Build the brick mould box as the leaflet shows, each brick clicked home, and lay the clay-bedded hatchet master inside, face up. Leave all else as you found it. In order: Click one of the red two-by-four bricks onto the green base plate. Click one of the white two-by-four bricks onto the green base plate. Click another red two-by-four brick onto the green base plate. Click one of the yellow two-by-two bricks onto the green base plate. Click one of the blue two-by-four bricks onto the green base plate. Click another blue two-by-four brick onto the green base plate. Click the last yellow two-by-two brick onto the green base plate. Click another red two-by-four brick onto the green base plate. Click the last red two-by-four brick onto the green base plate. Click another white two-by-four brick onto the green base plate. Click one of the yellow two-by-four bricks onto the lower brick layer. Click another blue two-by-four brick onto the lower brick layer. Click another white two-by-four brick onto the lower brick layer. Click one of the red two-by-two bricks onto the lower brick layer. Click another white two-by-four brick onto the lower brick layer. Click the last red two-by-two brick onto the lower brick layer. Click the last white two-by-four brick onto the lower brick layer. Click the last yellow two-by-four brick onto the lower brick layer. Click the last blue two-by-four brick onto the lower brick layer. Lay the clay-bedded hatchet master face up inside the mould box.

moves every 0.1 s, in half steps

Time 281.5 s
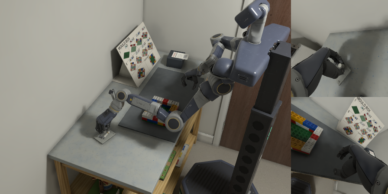C538 R575792652499600499417500556040t515520624i524575626m506574625r490540566l479539560e623747711 L453812574500600500587500549014t515468624i524439626m506439625r490460566l479461559e547776554

Lt500496500i500506500m500505500
hold
Lt500497499i499502499m500501499r500500499
Lt501489496i499505497m500504497r500500497l500500498
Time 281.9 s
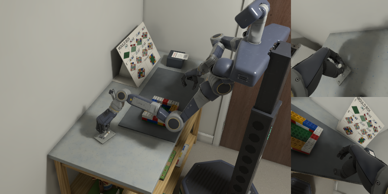C538 R575792652499600499417500556040t515520624i524575626m506574625r490540566l479539560e623747711 L453812574500600500587500549009t515466624i524443626m506441625r490460566l479461559e547776554

Lt501482493i498508496m500507496
Lm500508497r500500497l501500497
Lt502483494m500508497r500500497
L502496499r500500497l501499498
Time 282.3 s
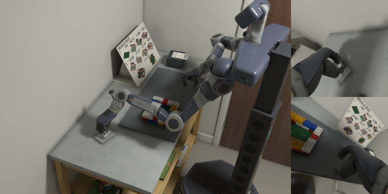C538 R575792652499600499417500556040t515520624i524575626m506574625r490540566l479539560e623747711 L453812574500600500587500549007t516465624i523444625m506441625r490460562l479461556e547776554

L502490499i499508497r500500497l500500498
L500474500
L503458501500504500500t501483494m499509496r500500497l500500498
L506452501500518500500
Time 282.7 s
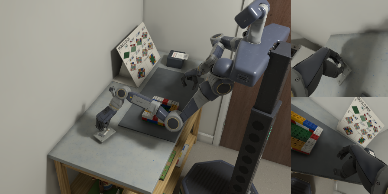C538 R575792652499600499417500556040t515520624i524575626m506574625r490540566l479539560e623747711 L453806574500600500589500546006t516464624i524444625m506441625r490460559l479460553e546775553

L506452501500530500500
L508452502500534500500r500499498l500499498e499494477
L512452504500536500500e499494474
L519456507500538500500
